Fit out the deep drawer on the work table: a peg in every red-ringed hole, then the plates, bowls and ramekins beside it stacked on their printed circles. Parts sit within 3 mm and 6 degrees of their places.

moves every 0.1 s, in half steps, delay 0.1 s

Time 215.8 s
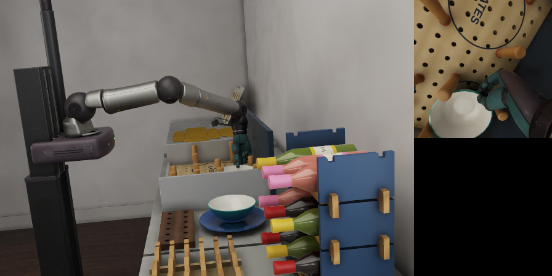C511 R521620684492566426510575566000t515538624i523553625m506555625r490543556l478542551e461533653

hold
R501498499
R499500499e501512501
hold
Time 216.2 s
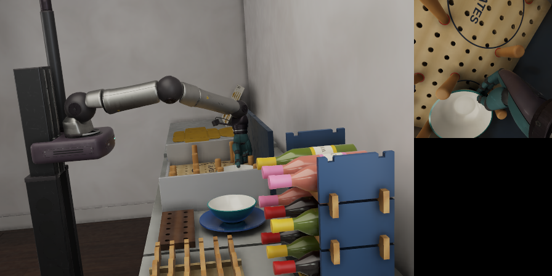C511 R521620684492566426510575566000t515538624i523553625m506555625r490543556l478542551e461534653

hold
hold
hold
hold
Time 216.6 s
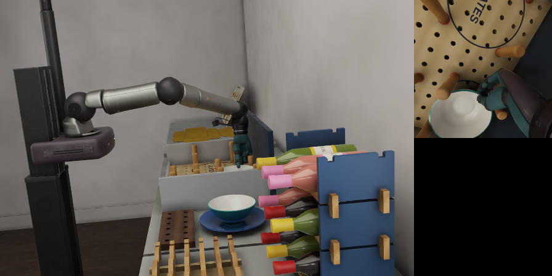C511 R521620684492566426510575566000t515538624i523553625m506555625r490543556l478542551e461535653

R499498499500500500500t501511496i499495498m500494497
R499496499t500501500i500499500m500499500
Rt500498500i500502500m500502500
R497492500t500496500i500504500m500505500
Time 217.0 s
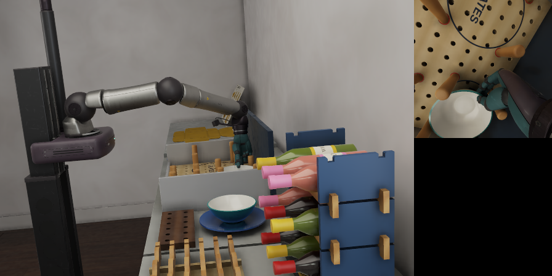C511 R521620684492567426510575566003t515537624i524554625m506555625r490543556l478542551e461535652

R497482506t500495500i500507500m500507500r500499502l500499501
R499468510i500507500r500500504l501497503
R499450513t500498500r500499504l500499504
R500432511i500502500r501497504l500499503
